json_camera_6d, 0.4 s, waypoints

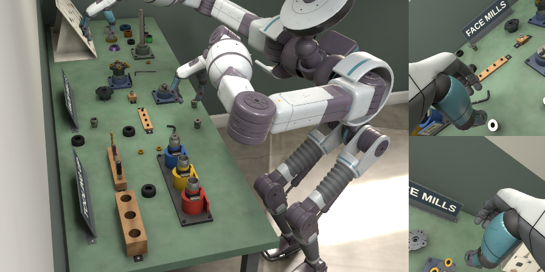R -421 -403 1983, -5 82 57, -99 3 -13, 62, tips 22 17 153, 30 99 155, 6 100 154. L -56 -142 1790, -3 83 56, 99 -7 16, 44, tips 21 -26 153, 34 -90 154, 9 -90 154. Camera 1851, 4 -82 -57
{"right": {"position": [-0.421, -0.403, 1.983], "rotation": [0.125, 0.567, -0.814, -0.991, 0.033, -0.129], "gripper": 0.062, "thumb": [0.022, 0.017, 0.153], "index": [0.030, 0.099, 0.155], "middle": [0.006, 0.100, 0.154]}, "left": {"position": [-0.056, -0.142, 1.790], "rotation": [-0.168, -0.557, 0.814, 0.985, -0.066, 0.158], "gripper": 0.044, "thumb": [0.021, -0.026, 0.153], "index": [0.034, -0.090, 0.154], "middle": [0.009, -0.090, 0.154]}}

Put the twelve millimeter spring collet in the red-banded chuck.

{"right": {"position": [-0.421, -0.404, 1.982], "rotation": [0.125, 0.566, -0.815, -0.991, 0.032, -0.130], "gripper": 0.063, "thumb": [0.022, 0.016, 0.153], "index": [0.030, 0.099, 0.155], "middle": [0.006, 0.100, 0.154]}, "left": {"position": [-0.038, -0.175, 1.913], "rotation": [-0.187, -0.555, 0.811, 0.982, -0.073, 0.177], "gripper": 0.044, "thumb": [0.021, -0.026, 0.153], "index": [0.034, -0.090, 0.154], "middle": [0.009, -0.090, 0.154]}}
